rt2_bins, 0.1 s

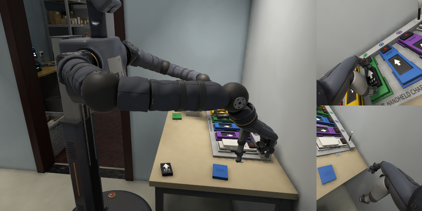R 671 -261 982, 0 -1 -100, 82 57 0, 79, tips 15 0 125, 24 93 126, 6 94 126, -10 40 66, -21 39 60. L 596 320 873, 9 -8 -99, -99 -12 -8, 58, tips 15 -9 125, 24 -81 125, 7 -81 125, -10 -42 56, -22 -41 51. Base. Camera 561 -880 1346, -26 90 -34, 96 27 -1

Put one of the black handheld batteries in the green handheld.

0 128 128 128 128 128 128 44 128 128 128 128 128 128 128 128 128 128 128 128 128 128 128 128 129 127 133 132 128 140 128 128 128 128 128 128 128 128 128 128 128 128 128 128 128 128 128 128
